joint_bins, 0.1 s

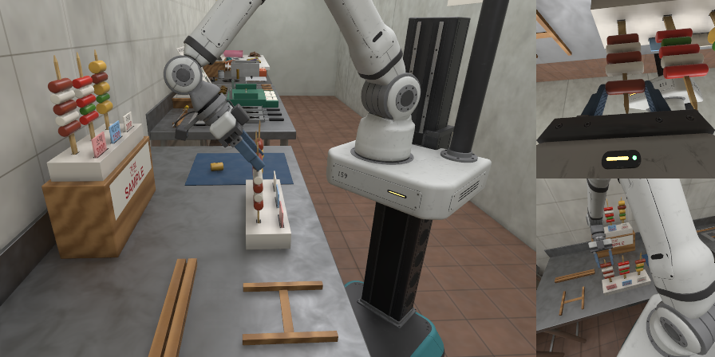R joints 20 32 106 13 80 13, 439 -81 193, -50 41 -76, -64 -77 0, 59. Torso joints 532. Base. Camera 908 454 451, -63 -67 -39, -73 68 1

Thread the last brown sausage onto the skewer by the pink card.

128 129 128 128 127 128 123 128 128 128 128
